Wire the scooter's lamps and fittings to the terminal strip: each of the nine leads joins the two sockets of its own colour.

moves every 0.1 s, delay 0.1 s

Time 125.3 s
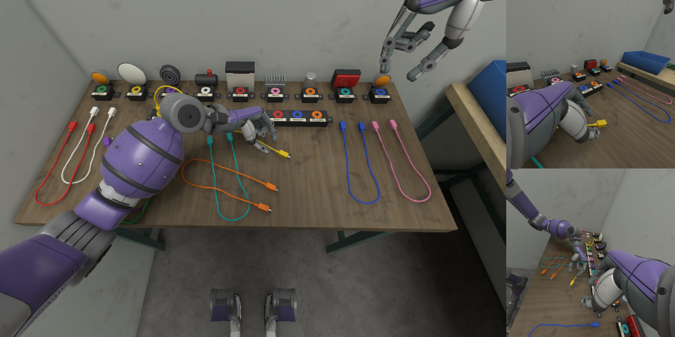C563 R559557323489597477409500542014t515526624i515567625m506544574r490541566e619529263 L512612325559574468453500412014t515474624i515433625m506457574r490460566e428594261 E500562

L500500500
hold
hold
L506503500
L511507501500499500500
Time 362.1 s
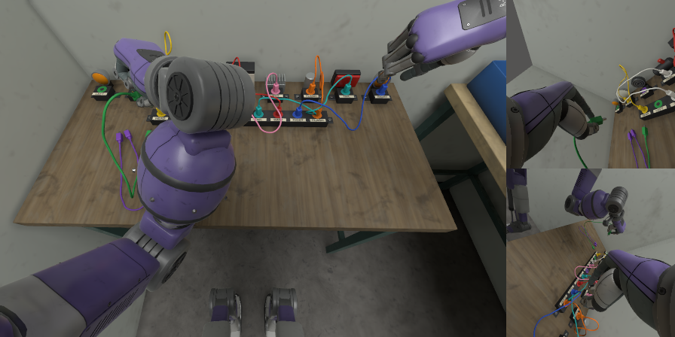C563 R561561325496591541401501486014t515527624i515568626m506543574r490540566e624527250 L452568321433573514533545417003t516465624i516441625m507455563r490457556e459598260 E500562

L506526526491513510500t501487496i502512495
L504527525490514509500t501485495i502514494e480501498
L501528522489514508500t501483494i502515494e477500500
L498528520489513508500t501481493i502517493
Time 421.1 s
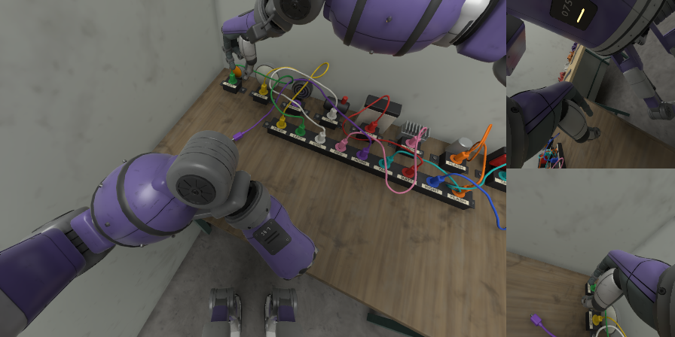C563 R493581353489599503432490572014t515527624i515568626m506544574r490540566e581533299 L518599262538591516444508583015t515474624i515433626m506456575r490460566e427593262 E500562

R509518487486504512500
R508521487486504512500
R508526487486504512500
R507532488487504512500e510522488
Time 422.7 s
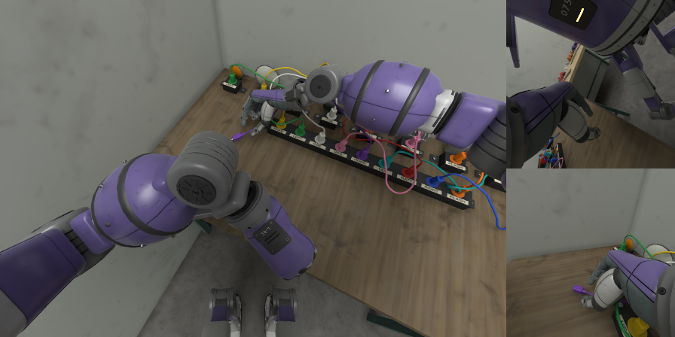C563 R498613340455584469444500583014t515527624i515568626m506544574r490540566e589557288 L518599262538591516444508583015t515474624i515433626m506456575r490460566e427593262 E500562

R495503498502506497500e500493503
R496502498502507497500e500493503
R496502499502507497500e500497502
R495503499501507497500e498502501
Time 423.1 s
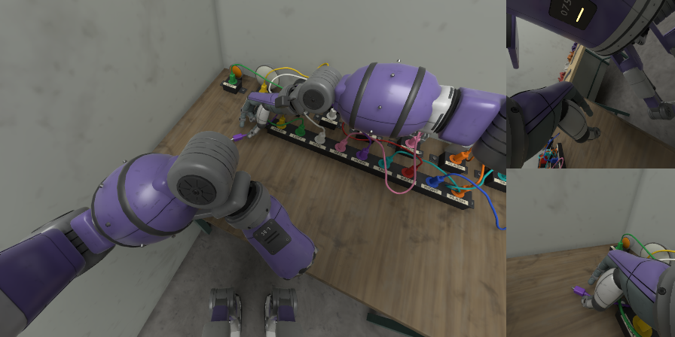C563 R496614339456587476452500588014t515527624i515568626m506544574r490540566e589555289 L518600262538591516444508583015t515474624i515433626m506456575r490460566e427593262 E500562

R494505498501507497500e496505500
R493507499501506498500t501502500i500497500
R493510499501503499500t501505499i501495499
R494513499t501502500i500498500
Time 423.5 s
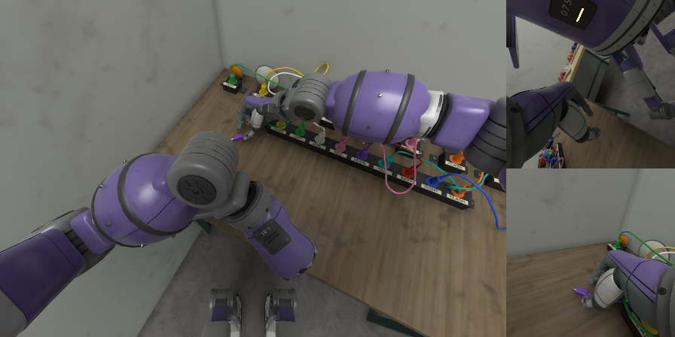C563 R493617339457588481460500592012t515528624i515566626m506544574r490540566e588557289 L518599262538591516444508583015t515474624i515433626m506456575r490460566e427593262 E500562

R497509499t500504499i500495499r500500499
Rt501510498i501489497m500500497r500500497
Rt499499500i499501500m499500500r500499500
Rt499496501i499504501m500500501r500500501
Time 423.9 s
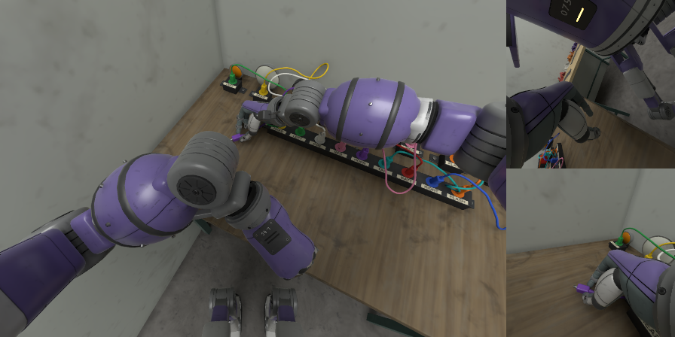C563 R492620339458589481460500592003t516533623i516559624m506544573r490540564e586559289 L518600262538591516444508583015t515474624i515433626m506456575r490460566e427593262 E500562

R500500500t500502499i501497499m500500501r500500501
Rt501511497i502488496m500500497r500500497
Rt501514496i502486495r500500497
Rt500510497i501491497m500500497r500500497
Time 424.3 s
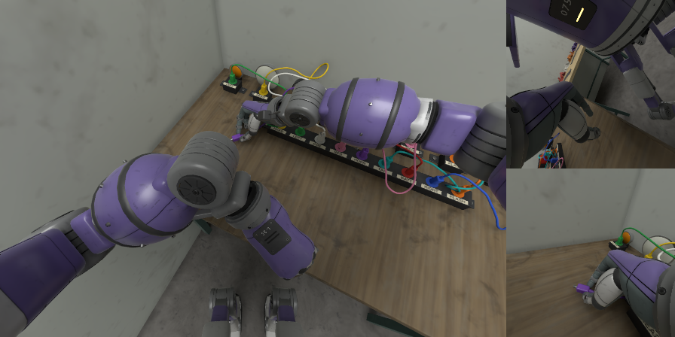C563 R492620339458589481460500592002t516534623i516559624m506544572r490540564e586559289 L518600262538591516444508583015t515474624i515433626m506456575r490460566e427593262 E500562

Rm500500497r500500497
Rt501510497i502490497m500500497
Rm500500497r500500497
Rt501511497i502489497m500500497r500501497
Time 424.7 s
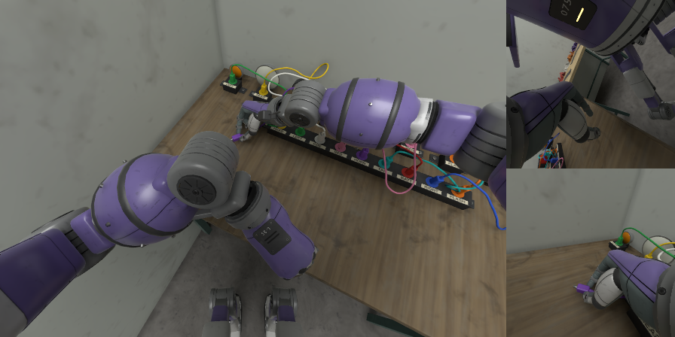C563 R492620339458589481460500592002t515534623i516558624m506544569r490540560e586559289 L518599262538591516444508583015t515474624i515433626m506456575r490460566e427593262 E500562

Ri501488496m500500497
Rt501513496m500500497r500501498
Ri502486495m500500497r500501498
Rt501514496
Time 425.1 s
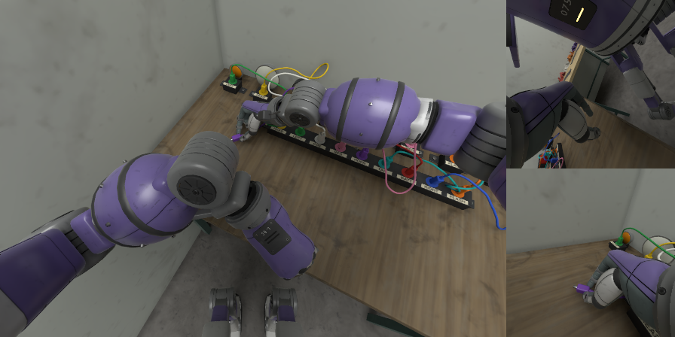C563 R492620339458589481460500592002t515534623i516558624m506544565r490541557e586559289 L518599262538591516444508583015t515474624i515433626m506456575r490460566e427593262 E500562

R500498500t502515495m500501498r500501499
R501486499500499500500i503485495r500501499
R502473497501496499500i503485494
R504465496502491497500t502516495r500501500
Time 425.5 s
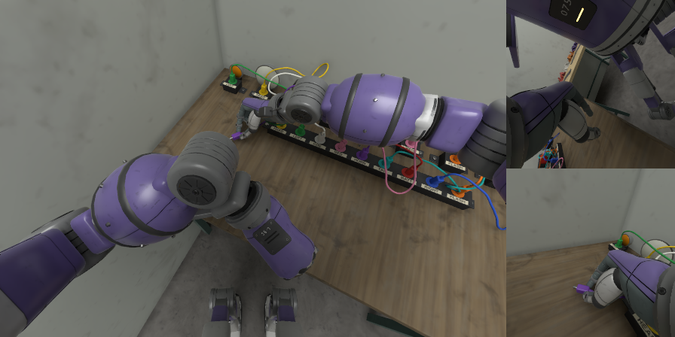C563 R493616338458589481459500591002t515535623i517558625m506545563r490543556e587558289 L518599262538591516444508583015t515474624i515433626m506456575r490460566e427593262 E500562

R507461496504485495500i502484493e509466508
R510465496505483494500t502517494
R512467496505482494500
R514471496506482493500
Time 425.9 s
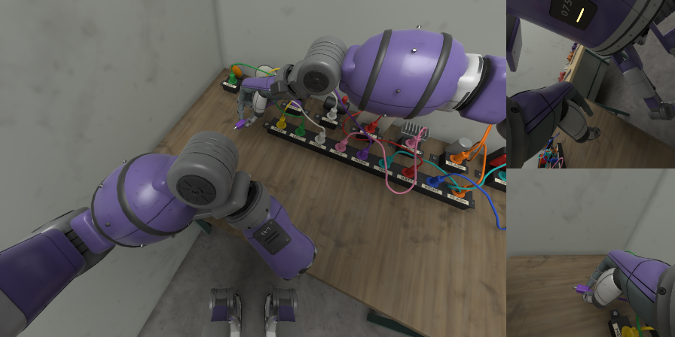C563 R497600336469593479441498581002t515534624i517558625m506545563r490543556e591546291 L518599262538591516444508583015t515474624i515433626m506456575r490460566e427593262 E500562

R515474497507483493500
R517478498508484493500
R519479498509485493500
R520480499510485493500
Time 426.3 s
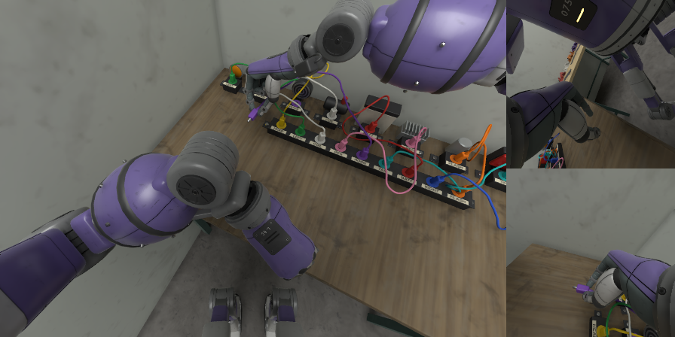C563 R504590335483597484423497563002t515535624i517558625m506545563r490543556e594538291 L518599262538591516444508583015t515474624i515433626m506456575r490460566e427593262 E500562

R520482499510486493500
R521483500512487493500
R522485502513488493500e513487490
R523488504514489493500
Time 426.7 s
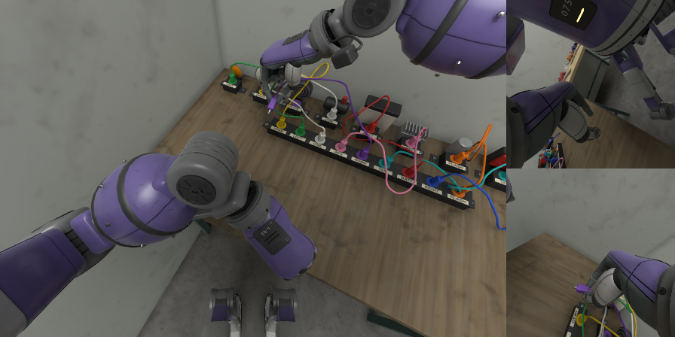C563 R513582336495600499411496546002t515535624i517558625m506545563r490543556e600533287 L518599262538591516444508583015t515474624i515433626m506456575r490460566e427593262 E500562

R525491507514490493500
R525494508515491493500
R524496510516492494500
R522500513517493494500
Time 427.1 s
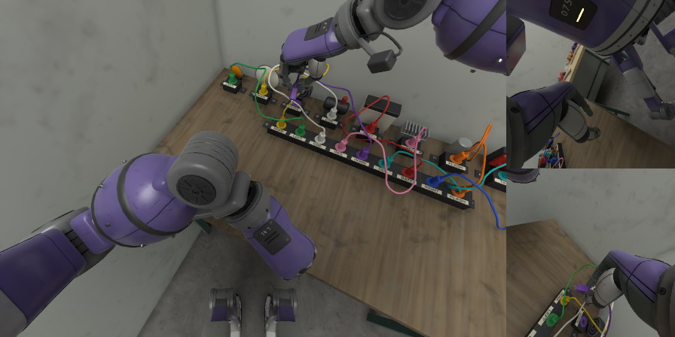C563 R524579340504598521405497532002t515535624i517558625m506545563r490543556e605530282 L518599262538591516444508583015t515474624i515433626m506456575r490460566e427593262 E500562

R521505516517494494500
R519509517517495495500
R518513517517497495500
R513514515516498496500t503517494
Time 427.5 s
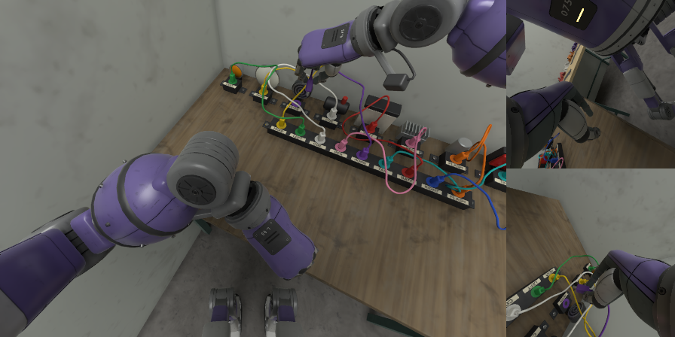C563 R533581348509589545403498523002t515535624i517558625m506545563r490543556e610531277 L518599262538591516444508583015t515474624i515433626m506456575r490460566e427593262 E500562

R509514511513498497500
R504509506507499498500
R502504502
hold
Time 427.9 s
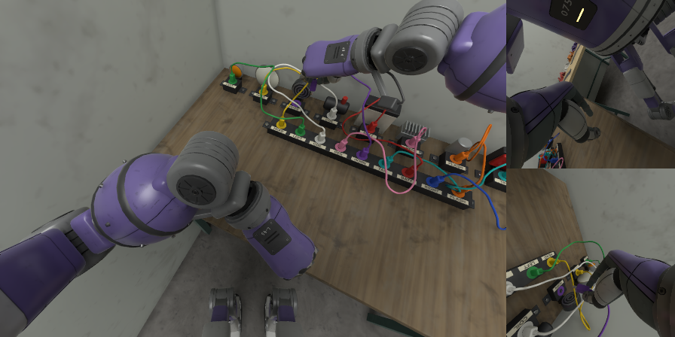C563 R536585352511581558402498521002t516535624i517558625m506545563r490543556e612535274 L518599262538591516444508583015t515474624i515433626m506456575r490460566e427593262 E500562

R500500500
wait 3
R501506502504500499500
R502513505508499498500
R502519506511499497500
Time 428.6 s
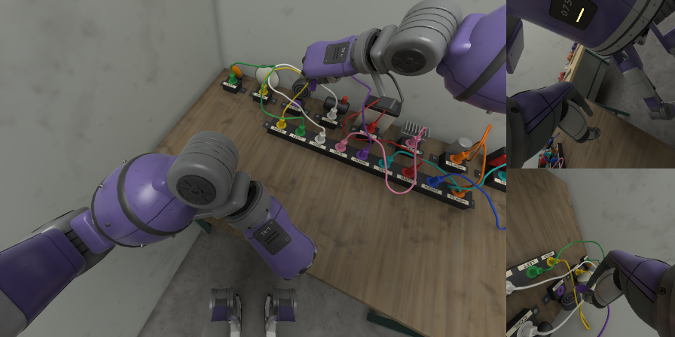C563 R537586353511579560402498521002t516535624i517558625m506545563r490543556e612536274 L518599262538591516444508583015t515474624i515433626m506456575r490460566e427593262 E500562

R502521506512500497500
R500524506512500497500
R498523506511500497500
R497520505509500498500
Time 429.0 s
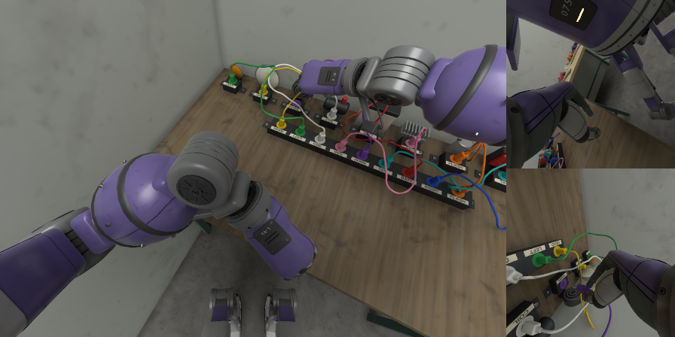C563 R537595356514568572402499520002t516535624i517558625m506545563r490543556e611545272 L518599262538591516444508583015t515474624i515433626m506456575r490460566e427593262 E500562

R497517505508500498500e494518499
R496513507506500498500
R494511508504500499500t501518494i502483493
R494509510503500499500
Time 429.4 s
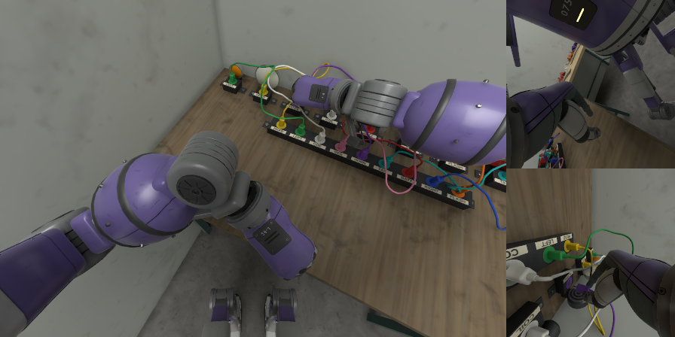C563 R536602358516559579402500520002t516535624i517558625m506545563r490543556e608553272 L518599262538591516444508583015t515474624i515433626m506456575r490460566e427593262 E500562

R493507510
R493505510
R494504509
R496502506
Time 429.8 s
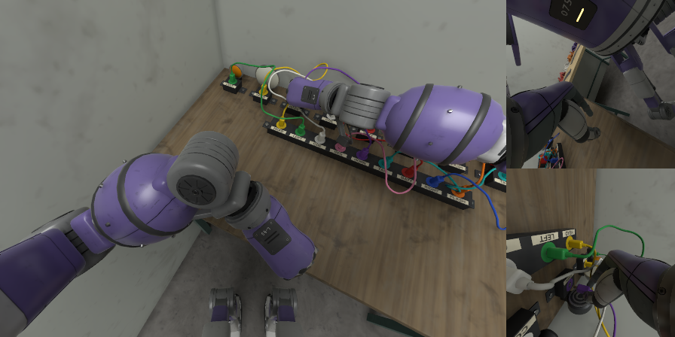C563 R533605363517556581402500520002t515535624i516558624m506545562r490543556e605556275 L518599262538591516444508583015t515474624i515433626m506456575r490460566e427593262 E500562

hold
hold
hold
R500500500
hold
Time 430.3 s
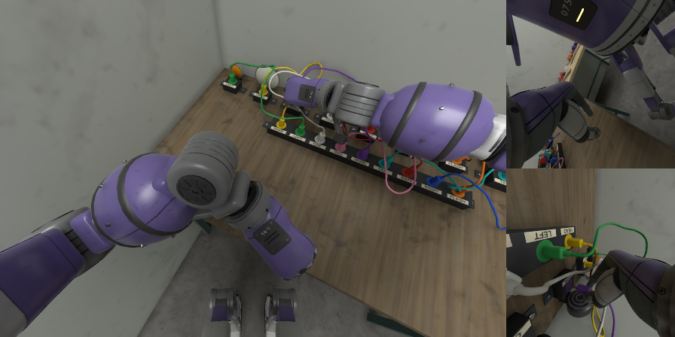C563 R532605364516556581402500520002t515535624i516558624m506545562r490543556e603557276 L518599262538591516444508583015t515474624i515433626m506456575r490460566e427593262 E500562

hold
R500504500505500502500
R500508500509500503500
R501509499507501502500
R501506500503501501500
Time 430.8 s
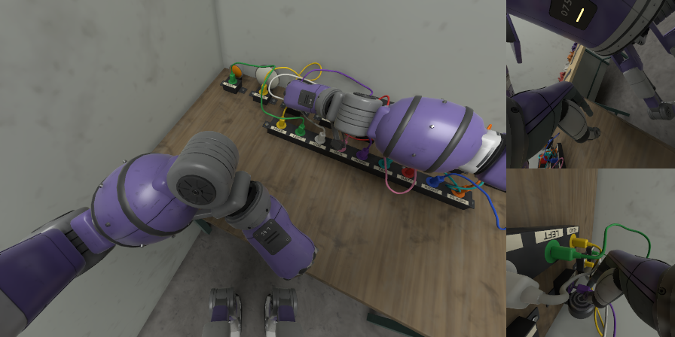C563 R532607364515551585402496520002t515535624i516558625m506545562r490543556e603562273 L518599262538591516444508583015t515474624i515433626m506456575r490460566e427593262 E500562

R501505500500500503500
R501505500498500505500
hold
R501503500499500501500
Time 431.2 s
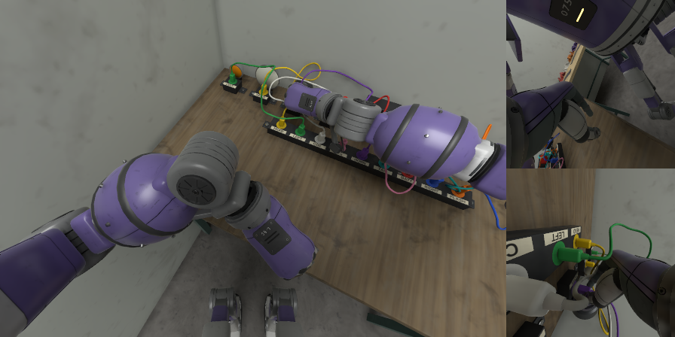C563 R532609364513552585402492520002t513535624i516558624m506545562r490543556e603565271 L518599262538591516444508583015t515474624i515433626m506456575r490460566e427593262 E500562

R501502500
hold
hold
hold
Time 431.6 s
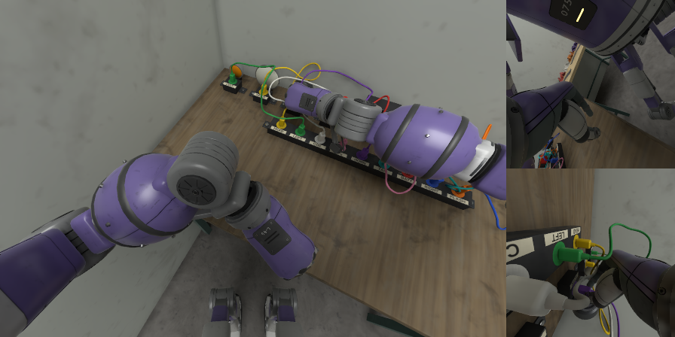C563 R532609364513552585402491520002t513535624i516558624m506545562r490543556e603565271 L518599262538591516444508583015t515474624i515433626m506456575r490460566e427593262 E500562

hold
R501504500499500501500t504522491i504479491
R501505500498500503500t506533484i506468483m500500501
R502506500498500504500t507535482i507467481
R502507500498500504500i507466481
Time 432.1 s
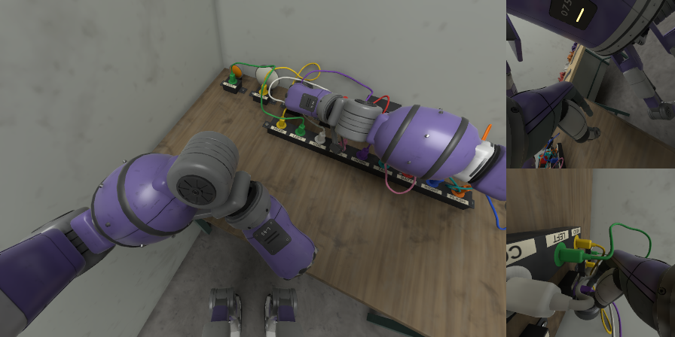C563 R532610364511553584403489520000t512536623i516558625m506545563r490543556e603565271 L518599262538591516444508583015t515474624i515433626m506456575r490460566e427593262 E500562

R503508500498500503500
R503509500498500503500
R505509500497501503500t510533483i507464480m500500499
R505509500497501503500
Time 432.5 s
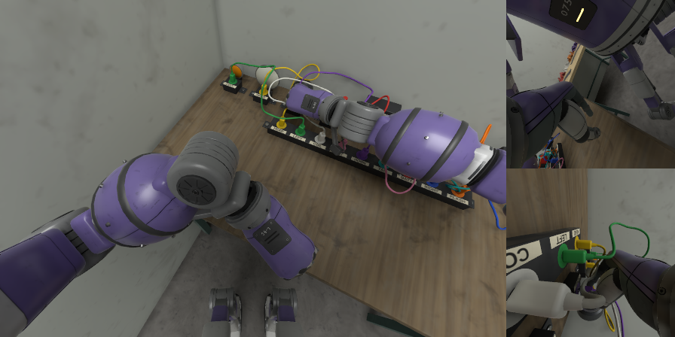C562 R533611364508555583403483520000t508538622i516559625m506545563r490543556e603567270 L518599262538591516444508583015t515474624i515433626m506456575r490460566e427593263 E500562

R506510501497501503500
R507511501498500503500
R507511501497500503500
R508512501497501502500
